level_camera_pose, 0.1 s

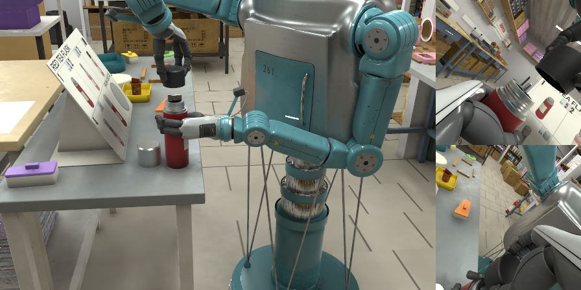R -108 304 1019, 1 100 0, 53 -1 85, 44, tips 15 17 124, 21 75 125, 4 77 125. L -127 418 1028, -78 1 63, 63 0 78, 19, tips 16 -32 123, 22 -72 124, 4 -59 124. Base. Camera 537, 0 43 90, 100 0 0
R473576505501600500553499585044t500500500i500500500m500500500 L468605507422501563563500578019t500500500i500500500m500500500 B500500500

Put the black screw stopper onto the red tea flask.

R474578502500600499548501588030t503533491i499479495m500488497 L468605507422501563563500578004t501478493i500506500m500509497
